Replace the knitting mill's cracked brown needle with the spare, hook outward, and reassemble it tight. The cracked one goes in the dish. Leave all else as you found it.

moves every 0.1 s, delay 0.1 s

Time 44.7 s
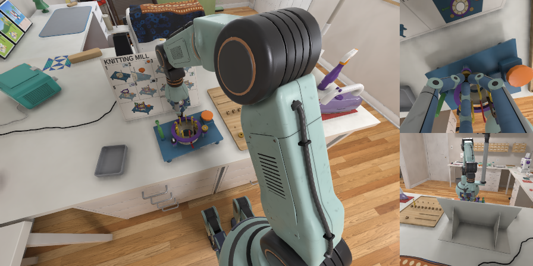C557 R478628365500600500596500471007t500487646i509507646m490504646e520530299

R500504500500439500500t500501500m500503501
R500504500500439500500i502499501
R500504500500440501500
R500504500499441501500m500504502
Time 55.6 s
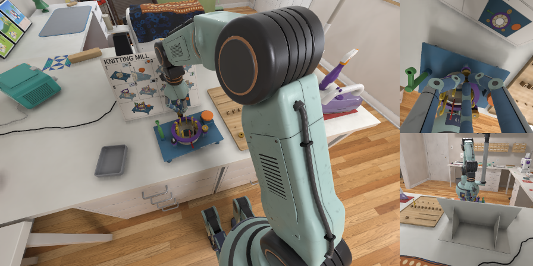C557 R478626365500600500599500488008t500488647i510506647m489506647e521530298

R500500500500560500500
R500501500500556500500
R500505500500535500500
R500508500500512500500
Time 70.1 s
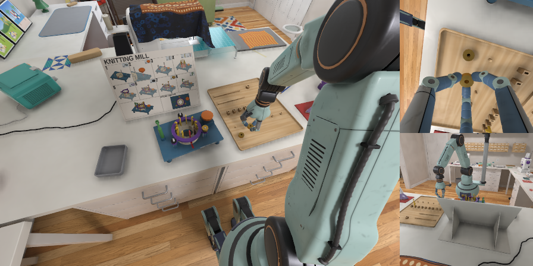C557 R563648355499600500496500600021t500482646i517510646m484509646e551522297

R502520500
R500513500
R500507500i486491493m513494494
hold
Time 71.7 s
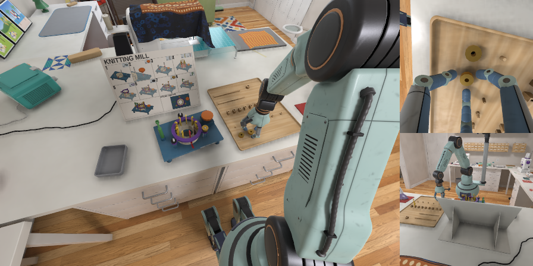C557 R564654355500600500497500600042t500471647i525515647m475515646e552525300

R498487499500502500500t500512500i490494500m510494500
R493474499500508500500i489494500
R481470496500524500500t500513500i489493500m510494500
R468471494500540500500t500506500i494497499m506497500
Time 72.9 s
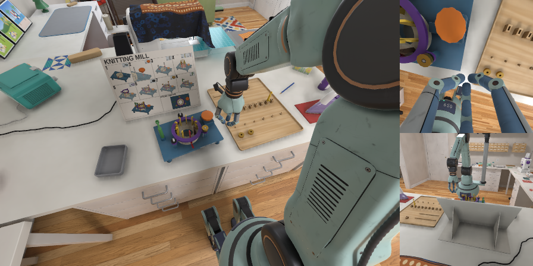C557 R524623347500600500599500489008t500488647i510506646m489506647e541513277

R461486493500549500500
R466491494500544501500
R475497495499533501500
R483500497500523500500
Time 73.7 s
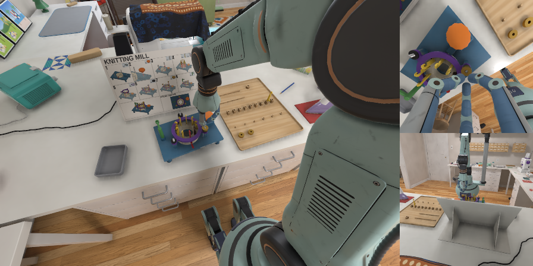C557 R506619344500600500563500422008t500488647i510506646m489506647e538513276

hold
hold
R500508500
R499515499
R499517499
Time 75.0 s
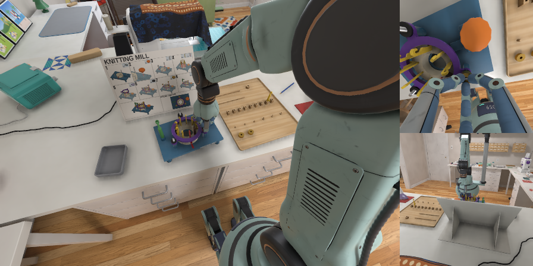C557 R506628344500600500597500475007t500488647i510506646m489505646e536515281

R500504500500444501500m501502501
R500504500500444500500i501500502
R500504500500444500500t500500499i501500502m501503502
R500505500499445500500
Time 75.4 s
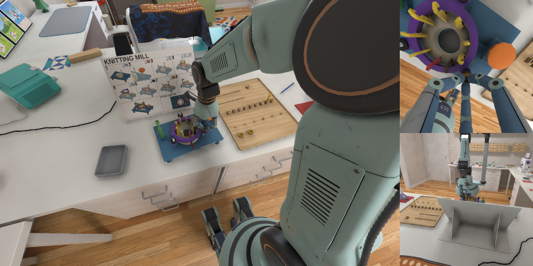C557 R506628344500600501583499556007t500488647i510506646m489505646e536515280

R500505500499444500500
R500505500499444501500
R500505500500444501500m500505501
R500505500500444500500
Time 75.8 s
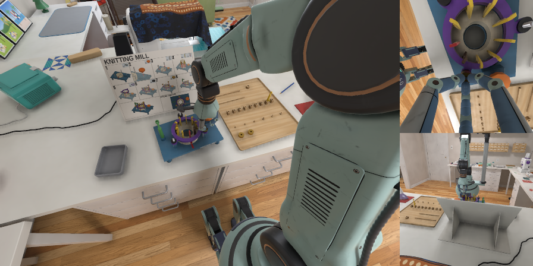C557 R506628344500600500515500599007t500488646i510506647m490504646e536515280

R500505500499444500500i502500501
R500505500499444500500m499505502
R500505500500444500500
R500505500500444500500t500500501i502501502
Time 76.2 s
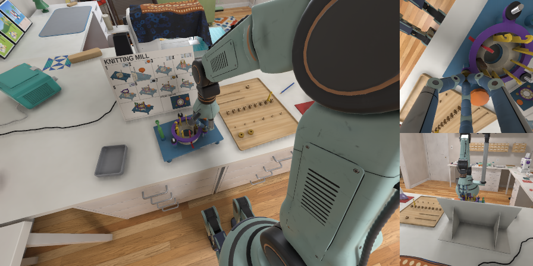C557 R506628344500600500437500578006t500488646i510506646m491505646e536515281

R500505500500444500500
R500505500500443500500m498506502
R500505500500444500500
R500505500500444500500m497505502
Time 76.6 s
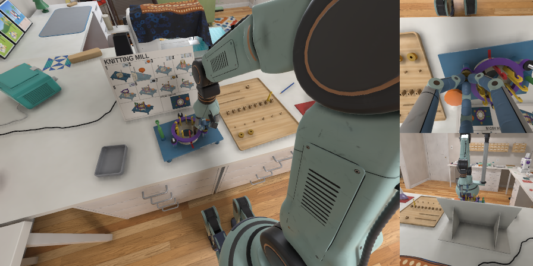C557 R506628344499600500400499505006t500489646i510506647m491506647e536515281

R500505500500445500500i503500501
R500505500500445500500
R500505500500444500500m496505501
R500505500500444500500t500498501
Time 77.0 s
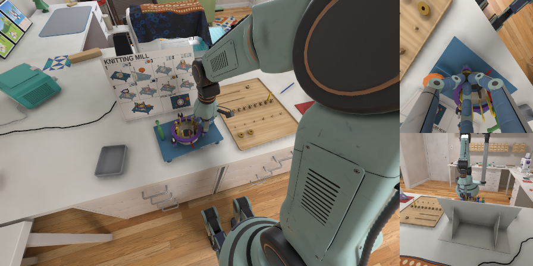C557 R506628344500600500428500430006t500489646i510507647m491507647e536515281

R500505500500443500500m496504502
R500505500500444500500m496502502
R500504500500448500500t500497501i504499502
R500500500500467500500i504498502m497501502
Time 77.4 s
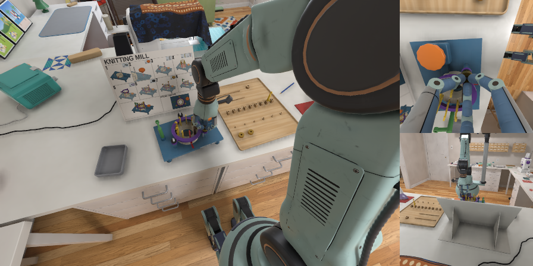C557 R506628344500600500503500400008t500489646i510507646m490508646e536515281

R500496500500492500500
R500496500500523500500m498500501
R500498500500546500500t500501499i499500499m501498499
R500500500500557500500i498501499m502497499
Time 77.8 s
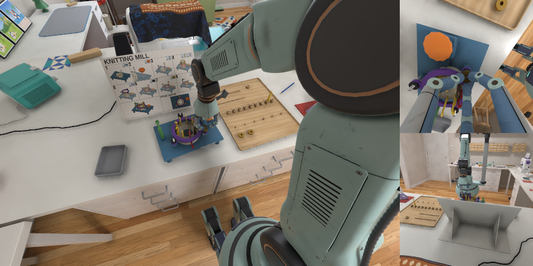C557 R506627344500600500497500400012t500487647i513505648m487509648e536514280

R500500500500560500500t500501500i498501499m502498499
R500500500500560499500
R500500500499559499500
R500500500500560500500
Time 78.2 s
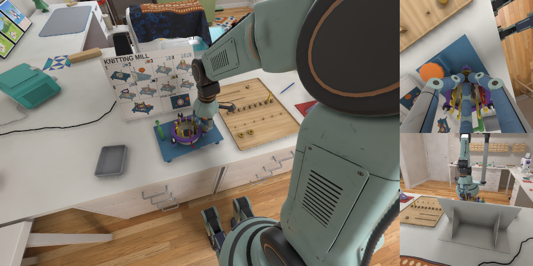C557 R506627344500600500421500439009t500488647i511506647m489506647e536514280

R500500500500560500500
R500500500500559500500
R500500500500559499500
R500500500500559499500
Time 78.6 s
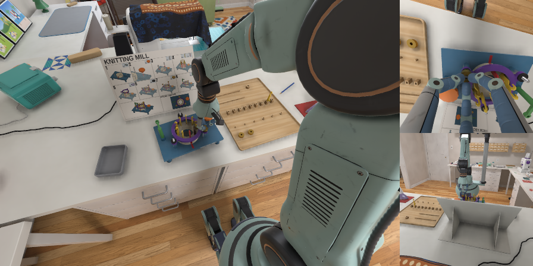C557 R506627344500600500403500524009t500488647i511506647m489506647e536514280

R500500500500560500500
R500500500500559500500
R500500500500560500500
R500500500500559500500
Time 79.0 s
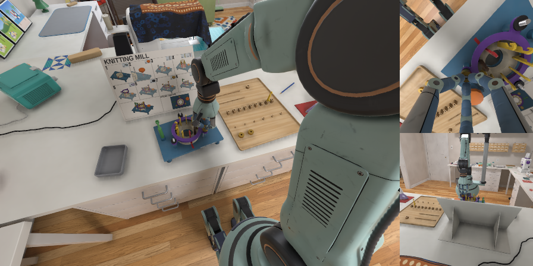C557 R506626344500600500469500595009t500488647i511506647m489506647e536514280

R500500500500559500500
R500500500500559500500
R500500500500560500500
R500500500500559500500
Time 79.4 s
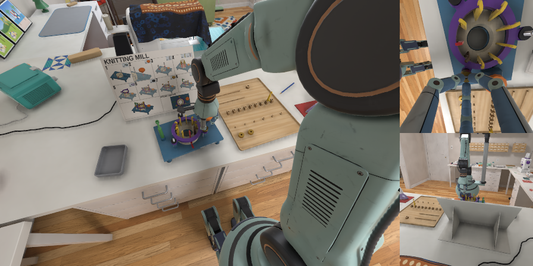C557 R506626344500600500555500584009t500488647i511506647m489506647e536514280

R500500500500559500500
R500500500500560500500
R500500500499560499500
R500500500499559499500
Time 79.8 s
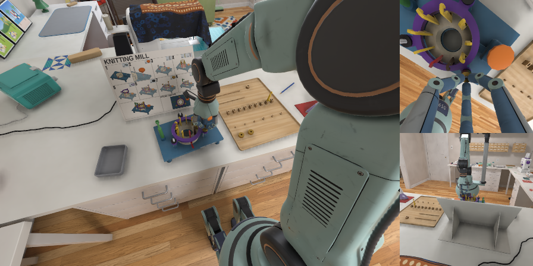C557 R506626344500600500598500520009t500488647i511506647m489506647e536514280

R500501500500559500500
R500500500501559500500
R500500500500556499500
R500505500500535499500
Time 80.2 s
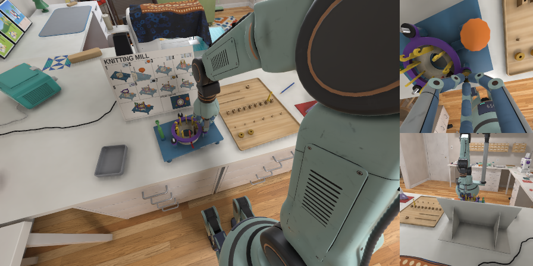C557 R506626344500600500578500437009t500488647i511506647m489506647e536514280

R500509500500512500500
R500506500
R500505500i499500500
Ri499501500
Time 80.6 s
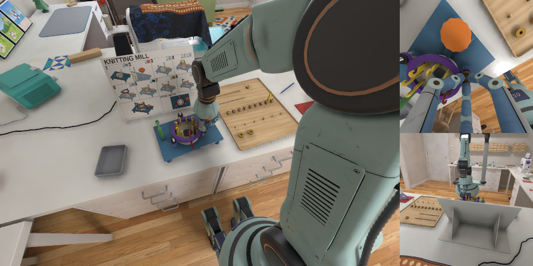C557 R506628344500600500563500422008t500488647i511505646m489506646e536515281

hold
R500505500500496500500m501500500
R500505500500475500500
R499505500500452500500
R499505500500441500500
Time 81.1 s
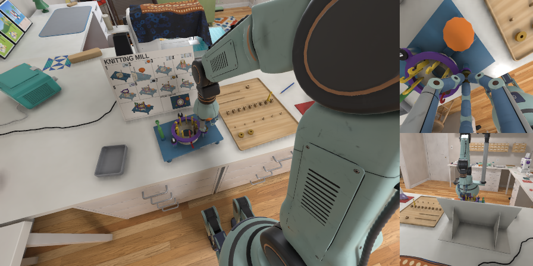C557 R506628344500600500580500440008t500488647i510506646m489505646e536515281

R500505500500439501500i500500501
R500504500500440501500m501502501
R500504500500440500500
R500505500500439500500
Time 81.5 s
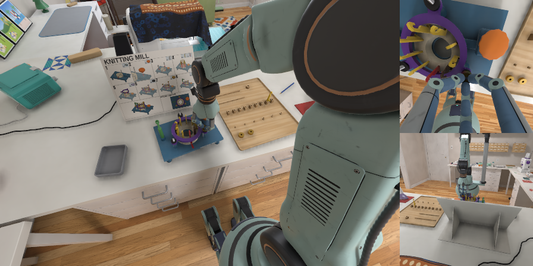C557 R506628344500600500597500524007t500488647i510506646m489504646e536515280

R500505500499439501500m501503501
R500505500499439501500i501500502
R500505500500439500500m501504502
R500505500500439500500
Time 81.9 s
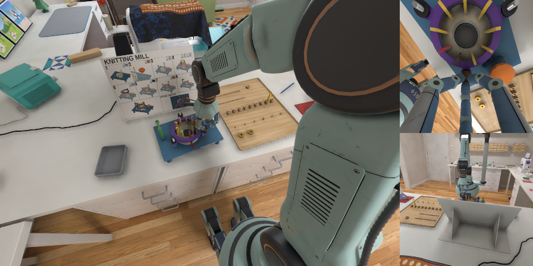C557 R506628344500600501531499595007t500487647i509506646m490504646e536515280

R500505500499439500500t500501499m500505501
R500505500499439500500m500505501
R500505500499439500500i502500501
R501505500500439500500m499504501
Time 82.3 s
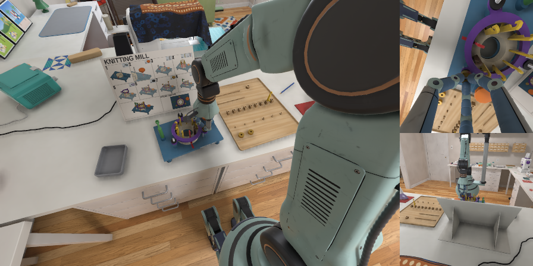C557 R505628344500600500455500589007t500487647i509506647m491506646e536515280

R501505500500439500500t500502499
R500505500500439500500
R500505500500439500500m498504502
R500505500500439500500i503500502
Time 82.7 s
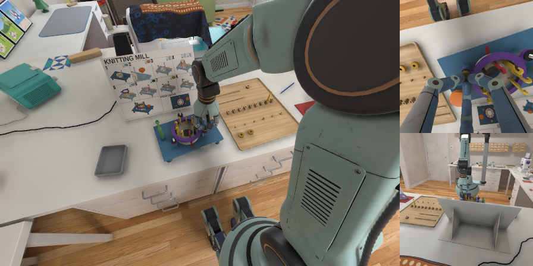C557 R505628344499600500402499520007t500487647i510506646m491506646e536515280

R500505501500439500500m497504502
R500505501500439500500t500502500
R500505501500439500500t500503500
R500505500501440500500m496504502
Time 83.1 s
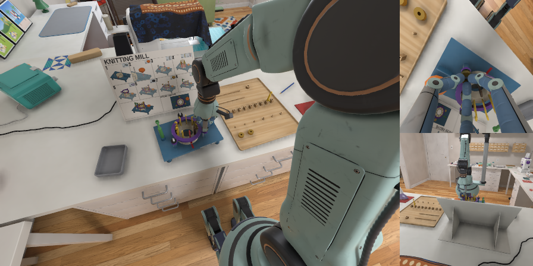C557 R505628344499600500423499436007t500488647i510506647m491506646e536515281

R500505500501439500500t500502499
R500505500500439500500m495503502
R500504501500443500500i504499502
R500500500500464500500
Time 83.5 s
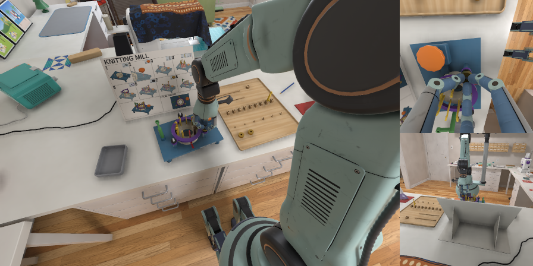C557 R506627344500600500501500400007t500488647i509507646m491507646e536515281

R500496500500491500500t500502499m496502502
R500496500500522500500t500500499i504499501m497501501
R500498500500546500500t500499500i499500499m501498499
R500500500500557500500m502497499
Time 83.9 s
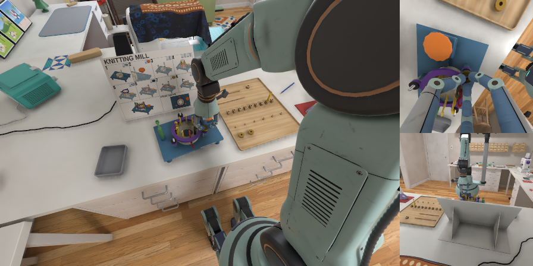C557 R506626344500600500497500400011t500489646i513506648m487509648e536514280

R500500500500559500500t500499501i497500499m503497499
R500500500500559499500
R500500500500559499500
R499500500500560500500
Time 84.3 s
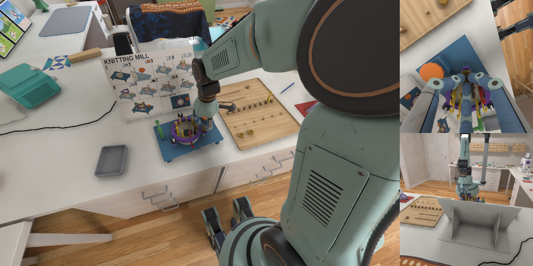C557 R506626344500600500421500439008t500488647i511506647m489506647e536514280

R500500500500560500500
R500500500500560499500
R500500500500559499500
R500500500500559500500
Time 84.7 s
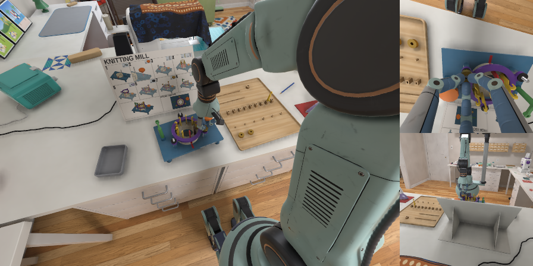C557 R506626344500600500403500524007t500488647i510506647m490506647e536514279

R500500500500560500500
R500500500500559500500
R500501500500560500500
R500501500500559500500
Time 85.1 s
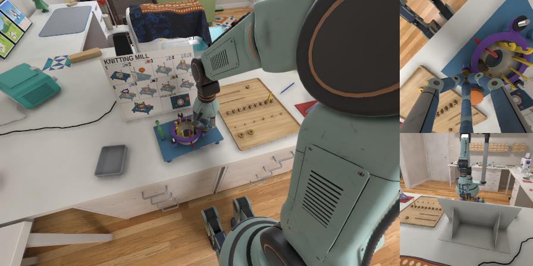C557 R506626344500600500458500591007t500488647i510506647m490506647e537514279

R500500500499559500500
R500500500500560500500
R500500501500559499500
R500500500500559499500
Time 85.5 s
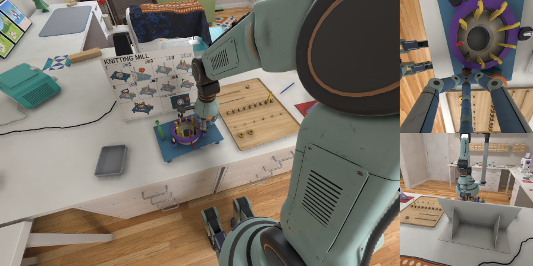C557 R506626344500600500555500584007t500488647i510506647m490506647e536514280

R500500500500560500500
R500500500500560500500
R500500500500560500500
R500500500500560499500
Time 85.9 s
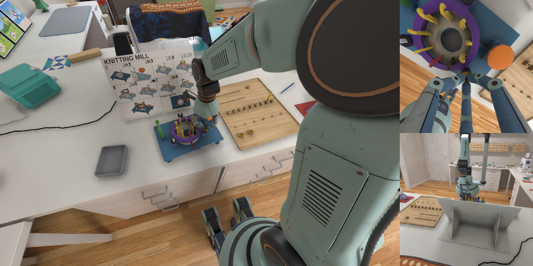C557 R506626344500600500598500520007t500488647i510506647m490506647e536514280

R500500500500559499500
R500500500500559500500
R500501500500555500500
R500505500500535500500
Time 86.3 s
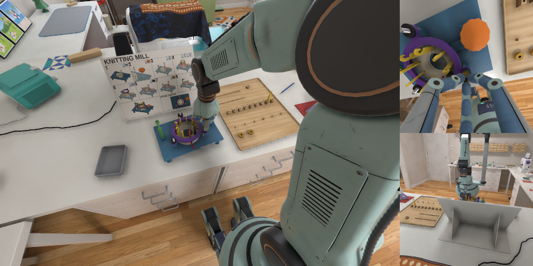C557 R506626344500600500577500437007t500488647i510506647m490506647e536514280

R500508500
R500506500
hold
Ri501501500
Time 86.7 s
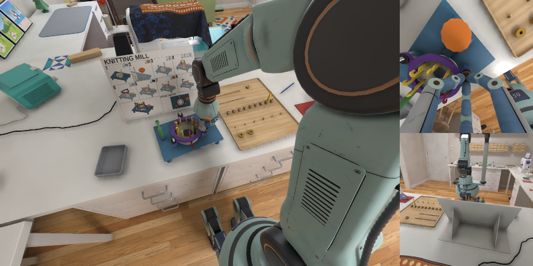C557 R506627344500600500563500422007t500488647i510505646m490506646e536515280

Rm500501500
R500505500500496500500
R500505500500475500500i500502501
R500504500500452500500
R500504500500441500500
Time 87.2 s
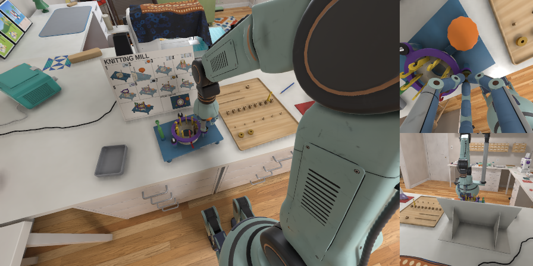C557 R506628344500600500586500449007t500488647i510506646m489505646e536515281

R500504500500440500500
R500504500500439500500m500503502
R500504500500439501500i502500502
R500504500500439501500
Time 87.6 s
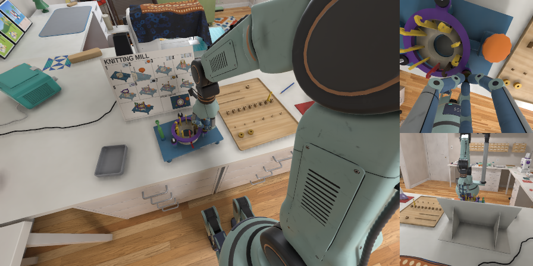C557 R506627344500600500594500535007t500488647i509507646m489504646e536515280

R500505500500439500500m500504502
R500505500500439500500i503500502
R500505500499439500500m500505502
R500505501499439500500
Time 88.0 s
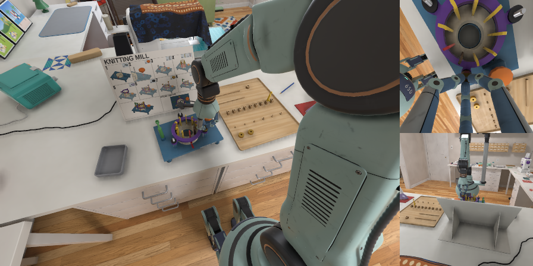C557 R506627344500600500531499595007t500488647i510506646m490504646e536514280

R500505501499439500500m499506502
R500505500500440501500i503501502
R500505500500440501500m499507502
R500505500499439500500
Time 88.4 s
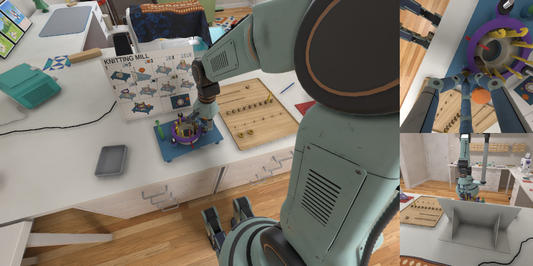C557 R506627344499600501445499584006t500488647i510506647m491504646e536514280

R500505500499439499500m498507502
R500505500500439500500i504501502
R500505500500439500500m497507502
R500505500500439500500
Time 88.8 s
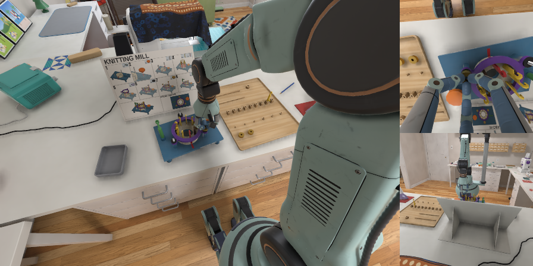C557 R506627344500600500400500498007t500488647i510506647m491507646e536514280

R500505500500439500500
R500505500500439500500m496505502
R500505500500439500500
R500505500500440500500
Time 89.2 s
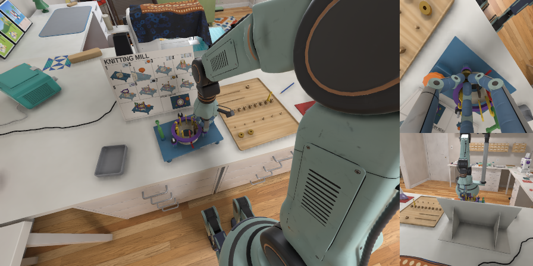C557 R506627344500600500431500428007t500488647i510506646m491507646e536515280

R500505500500439500500m496504502
R500505500500439500500
R500504500500443500500i505500502m496503502
R500500500500465501500m495503502
